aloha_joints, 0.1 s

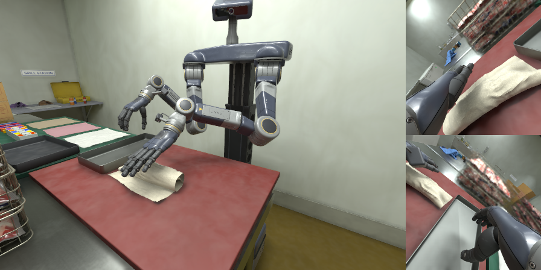R joints -35 31 51 120 -7 -94 -26, 490 -230 991, 18 0 -98, 98 2 18, 76, tips 15 1 124, 21 92 125, 4 92 125, -13 92 121, -28 94 107. L joints 13 49 -62 80 4 -73 51, 620 38 914, 21 4 -98, -98 1 -21, 29, tips 56 -104 74, 27 -143 97, 4 -153 102, -18 -144 98, -40 -123 85. Torso joints 595. Base. Camera 950 473 1206, -77 -56 -31, -58 81 0
[0.227, 0.856, -1.087, 1.395, 0.077, -1.271, 0.884, 0.30, 0.056, -0.104, 0.074, 0.027, -0.143, 0.097, 0.004, -0.153, 0.102, -0.018, -0.144, 0.098, -0.040, -0.123, 0.085, -0.607, 0.537, 0.890, 2.096, -0.122, -1.645, -0.460, 0.79, 0.015, 0.001, 0.124, 0.021, 0.092, 0.125, 0.004, 0.092, 0.125, -0.013, 0.092, 0.121, -0.028, 0.094, 0.107, 0.595, 0.000, 0.000, 0.000]

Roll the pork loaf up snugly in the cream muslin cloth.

[0.256, 0.804, -1.104, 1.502, 0.064, -1.351, 0.885, 0.30, 0.055, -0.104, 0.075, 0.027, -0.143, 0.097, 0.004, -0.153, 0.102, -0.018, -0.145, 0.098, -0.039, -0.123, 0.085, -0.607, 0.537, 0.890, 2.095, -0.123, -1.644, -0.460, 0.79, 0.015, 0.002, 0.124, 0.021, 0.092, 0.125, 0.004, 0.092, 0.125, -0.013, 0.093, 0.121, -0.027, 0.094, 0.107, 0.595, 0.000, 0.000, 0.000]
